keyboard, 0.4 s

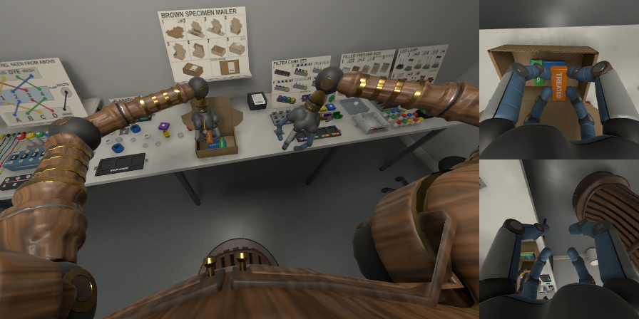R 224 557 473, -23 97 -9, -58 -21 -79, 60, tips 0 -40 179, 40 0 179, 0 40 179, -40 0 179. L -167 649 592, 0 100 -1, -58 -1 -81, 44, tips 0 32 177, 32 -1 176, 2 -32 176, -31 1 176. Base. Head -8 56. Camera 765, 0 83 56, 100 0 0

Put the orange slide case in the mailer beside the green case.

R> a28 f1 w40 L> a2 f59 w12 x15
